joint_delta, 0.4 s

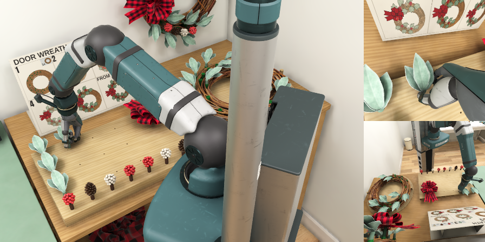R joints 17 62 74 43 74, 641 -134 20, 1 60 -80, -1 -80 -60, 0, tips 17 47 121, 17 69 108, 6 43 74. Torso joints 717. Base. Camera -165 583 940, 34 -69 -64, -91 -42 -3

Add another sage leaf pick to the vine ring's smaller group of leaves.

R498480510510502500t502506497i500499500m500500500
